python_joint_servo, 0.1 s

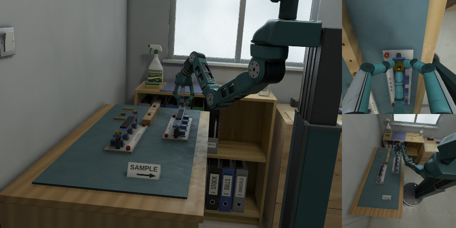R joints 58 53 78 17 -94 160, 407 -474 953, 0 0 -100, -85 53 1, 24, tips 0 -20 152, 17 10 152, -17 10 152. Torso joints 583. Base. Camera 277 1351 1409, 10 -96 -27, -99 -12 5
arm.servo_j([1.021, 0.919, 1.369, 0.290, -1.645, 2.800])
arm.gripper.move(0.024)
arm.move_thumb(0.000, -0.020, 0.152)
arm.move_index(0.017, 0.010, 0.152)
arm.move_middle(-0.017, 0.010, 0.152)
torso.move(0.583)
base.move(0.000, 0.000, 0.000)

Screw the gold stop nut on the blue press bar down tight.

arm.servo_j([1.068, 0.969, 1.248, 0.550, -1.726, 2.447])
arm.gripper.move(0.027)
arm.move_thumb(0.000, -0.023, 0.152)
arm.move_index(0.019, 0.011, 0.152)
arm.move_middle(-0.019, 0.011, 0.152)
